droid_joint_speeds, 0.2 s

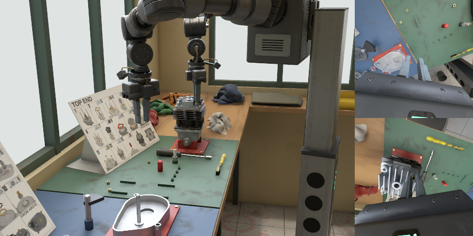R joints 91 -6 -109 107 -71 -4 161, 380 21 1038, -1 0 -100, -64 77 1, 10. L joints 109 69 -128 120 -70 -4 -69, 385 456 1066, 0 0 -100, -46 -89 0, 20. Torso joints 916. Base. Camera -261 1545 1435, 42 -87 -28, -90 -43 -1

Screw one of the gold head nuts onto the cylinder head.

[0.00, 0.00, 0.00, 0.00, 0.00, 0.00, 0.00, 0.86, 0.00, 0.00, 0.00, 0.00, 0.00, 0.00, 0.00, 0.82, 0.000, 0.000, 0.000, 0.00]
